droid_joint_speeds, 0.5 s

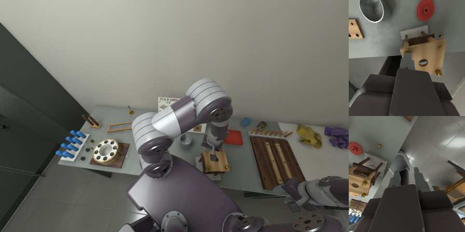R joints 25 18 7 134 0 21 -11, 308 -309 336, 0 0 -100, -25 -97 0, 38. L joints -29 6 48 107 0 18 46, 311 47 276, 1 0 -100, 29 -96 1, 0. Torso joints 876. Base. Head 39 54. Camera -6 44 962, 45 36 -81, 63 -78 0

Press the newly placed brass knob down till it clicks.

[-0.34, 0.19, 0.10, -0.08, 0.01, -0.21, 0.14, 0.59, 0.00, -0.19, -0.12, 0.11, -0.02, 0.19, 0.02, 0.84, 0.001, 0.000, 0.000, 0.000, 0.00, 0.00]
